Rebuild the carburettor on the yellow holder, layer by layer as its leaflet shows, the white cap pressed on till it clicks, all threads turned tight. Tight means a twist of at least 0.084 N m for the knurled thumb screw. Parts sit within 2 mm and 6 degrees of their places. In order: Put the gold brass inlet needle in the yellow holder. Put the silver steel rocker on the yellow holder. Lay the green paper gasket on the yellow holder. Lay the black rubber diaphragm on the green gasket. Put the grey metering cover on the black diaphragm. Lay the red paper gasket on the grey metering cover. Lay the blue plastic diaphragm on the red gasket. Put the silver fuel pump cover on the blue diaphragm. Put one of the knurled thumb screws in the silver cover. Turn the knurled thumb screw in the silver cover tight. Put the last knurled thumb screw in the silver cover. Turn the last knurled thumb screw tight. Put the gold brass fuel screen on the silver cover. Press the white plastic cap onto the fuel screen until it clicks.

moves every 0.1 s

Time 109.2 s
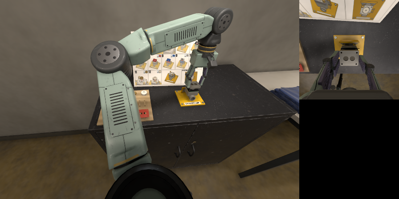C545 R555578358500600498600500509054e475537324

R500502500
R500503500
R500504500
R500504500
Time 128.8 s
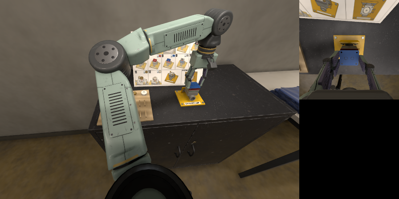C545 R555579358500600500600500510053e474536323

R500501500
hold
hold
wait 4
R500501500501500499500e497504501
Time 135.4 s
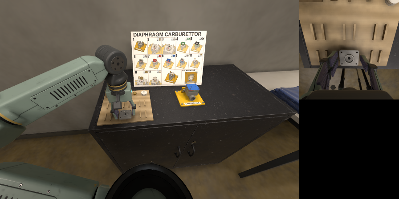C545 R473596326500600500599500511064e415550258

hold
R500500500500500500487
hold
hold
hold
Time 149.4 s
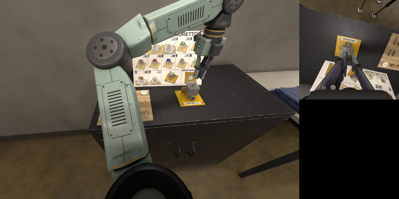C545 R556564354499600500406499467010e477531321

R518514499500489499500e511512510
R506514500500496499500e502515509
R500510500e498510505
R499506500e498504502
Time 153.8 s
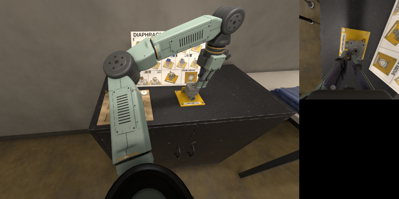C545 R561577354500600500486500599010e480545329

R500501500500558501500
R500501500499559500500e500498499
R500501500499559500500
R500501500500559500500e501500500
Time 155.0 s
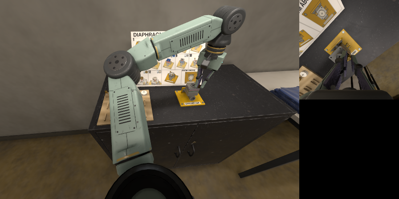C545 R561577354500600500571500429010e480546329

R500501500500524500500
hold
hold
hold
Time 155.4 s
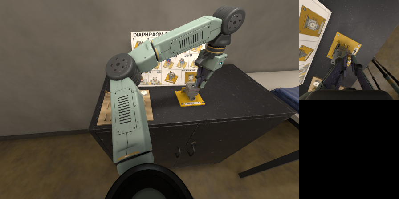C545 R561577354500600500554500416010e480548330

R500501500500499500510
R500501500500499500509
hold
hold
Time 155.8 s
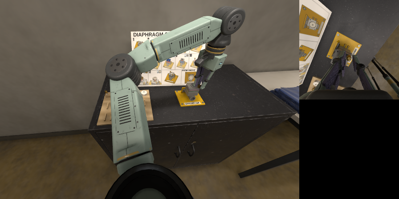C545 R561577354500600500555500416019e480548330

hold
hold
R500500500500488500500
R500500500500468500500
R500500500500452500500
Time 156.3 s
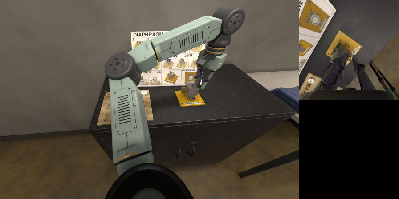C545 R561577354500600500570500429019e480546329

R501500501500445500500
R500500501500445500500
R500500501500445500500
R500500500500445500500e497481490
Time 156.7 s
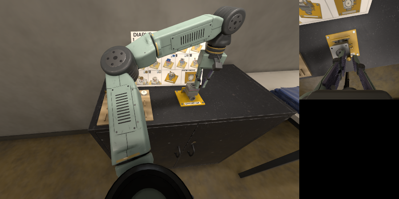C545 R561577354500600500600500499019e479540327

R500500500500445500500
R500500500501444500500e499493496
R500500500501444500500e499499499
R499500501500444500500e499504502
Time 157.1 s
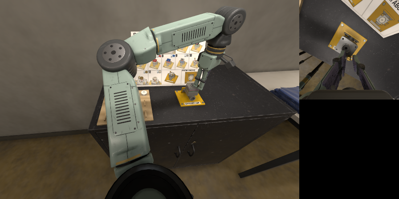C545 R561577354499600500571500570019e479536324

R499500500500445500500e499500500
R500500500500445500500e499504502
R500500500501444500500
R500500500501445500500e499501500
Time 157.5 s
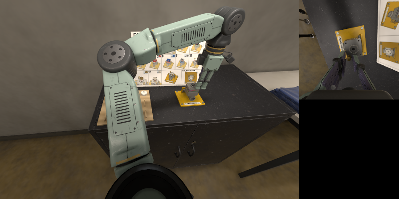C545 R561577354499600500501500600019e479536324

R499500500500445500500
R500500500500444499500e499504502
R499500500500445500500e499501500
R500501500500445500500e500500500
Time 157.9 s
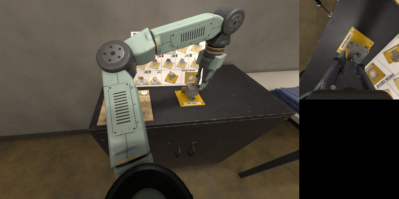C545 R561577354500600500430500571019e478537325

R500500500500445500500e500499499
R500500499500444500500e500500500
R499500499500445500500e500500500
R500500500501444500500e500501501
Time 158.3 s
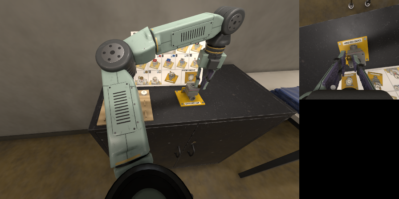C545 R561577354500600500400500501019e478536324

R500500500501444500500e500502501
R500500500500445500500e501501501
R500500499500444500500e501501501
R501500499500445500500
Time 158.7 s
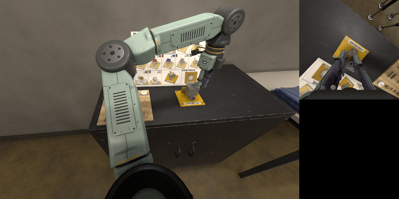C545 R561577354500600500429500429019e478537324

R501500500500445500500e500489494
R500500500500457500500e500494496
R500500500500477500500
R500500500
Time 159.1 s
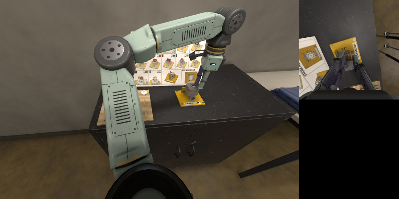C545 R561577354499600500481500402019e478534323

hold
hold
R500500500500500500481
hold
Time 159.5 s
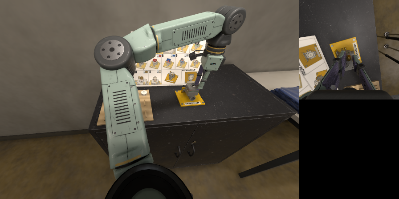C545 R561577354499600500481500402017e478534323

R500500500
hold
hold
hold
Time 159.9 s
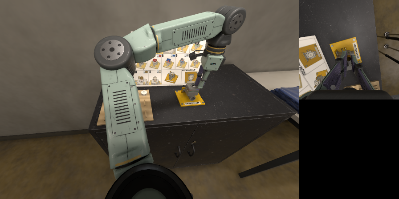C545 R561577354499600500481500402010e478534323

R500500500500512500500
R500500500500533500500
R500500500499549500500
R500500500499555500500
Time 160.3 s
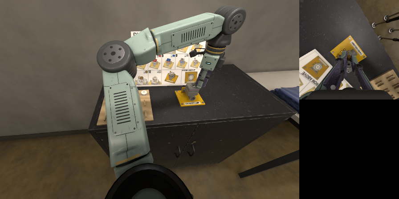C545 R561577354499600500437500422010e479537325

R500500500499555500500e501520510
R500500500500554500500
R500500500500554500500
R500500500499555500500e501510504
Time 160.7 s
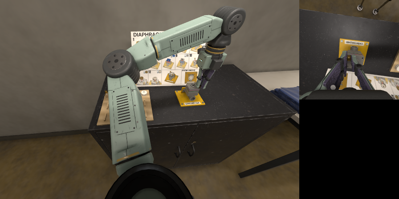C545 R561577354499600500401499489010e479544328

R500500500499556500500e500503501
R500500500499555500500
R500500500500555500500e499497499
R500500500500555500500
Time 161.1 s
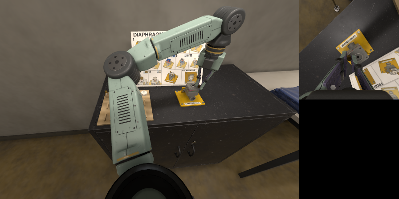C545 R561577354499600500421499562010e480546329

R500500500500555500500e500500500
R500500500499557500500e500499499
R500500500499556500500
R500500500499556500500e501499500
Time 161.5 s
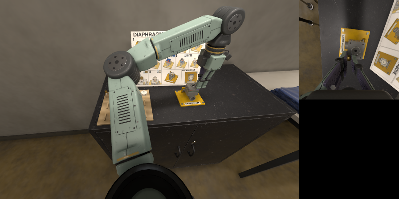C545 R561577354500600500489500599010e480545329

R500500500499555500500e501499500
R501500500500555500500e499498499
R500500500500556500500e500498499
R500500500500556500500
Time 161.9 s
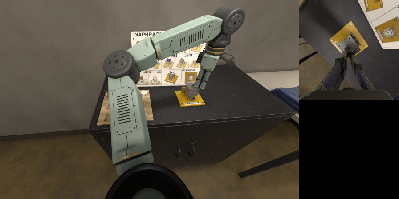C545 R561577354500600500562500578010e480545329

R500500500500556500500e502500501
R500500500500555500500e500499500
R500500500500555500500
R500500500500555500500e501498500
